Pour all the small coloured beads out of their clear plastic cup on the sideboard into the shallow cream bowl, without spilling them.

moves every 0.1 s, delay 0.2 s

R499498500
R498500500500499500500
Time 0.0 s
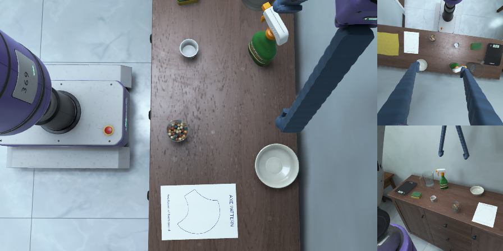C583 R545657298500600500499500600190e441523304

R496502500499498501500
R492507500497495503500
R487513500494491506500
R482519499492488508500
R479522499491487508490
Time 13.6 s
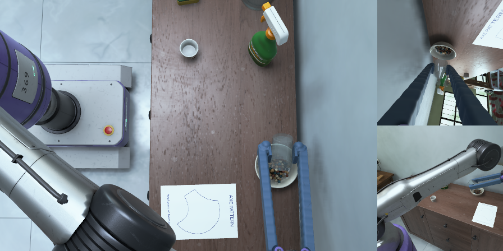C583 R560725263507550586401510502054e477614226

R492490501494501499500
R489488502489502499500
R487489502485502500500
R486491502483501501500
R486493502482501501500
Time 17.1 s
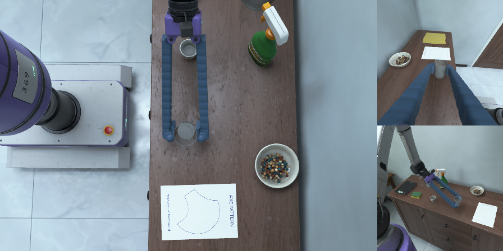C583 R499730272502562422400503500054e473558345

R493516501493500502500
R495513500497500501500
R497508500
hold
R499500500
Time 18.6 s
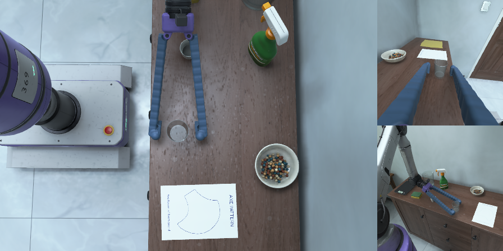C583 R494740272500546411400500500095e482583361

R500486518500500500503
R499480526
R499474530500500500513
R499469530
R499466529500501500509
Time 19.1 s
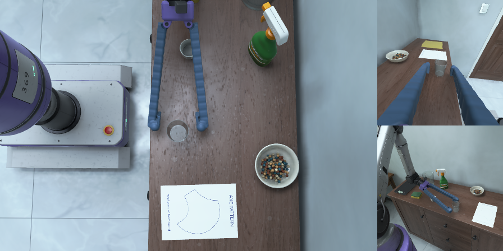C583 R494734280501546411400500499098e478578365

R499464527
R499463524
R499466520
R499471516
R500480510
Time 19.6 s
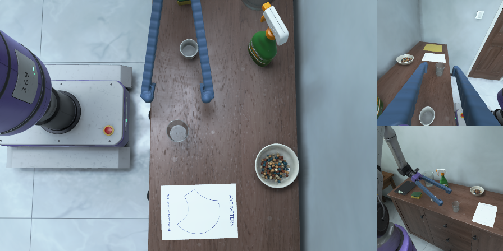C583 R494717295501546411400500499120e465564371

R500488506
hold
R499497500499500500500
hold
hold
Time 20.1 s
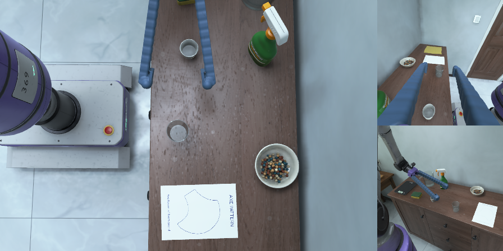C583 R494708300501546411400500500120e460558371

hold
hold
hold
hold
hold
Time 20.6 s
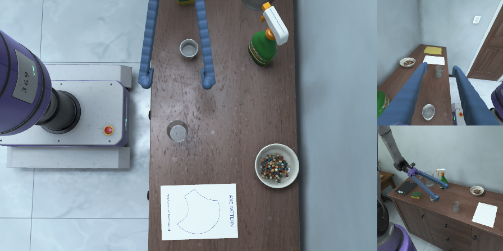C583 R494708300501546411400500499120e460558371

hold
hold
hold
hold
hold
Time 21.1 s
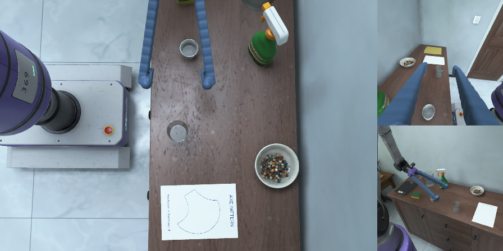C583 R494708300501546411400500499120e460558371

hold
hold
hold
hold
hold
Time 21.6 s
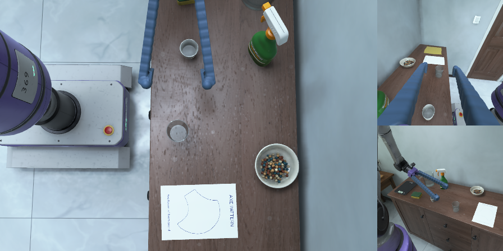C583 R494708300501546411400500499120e460558371

done
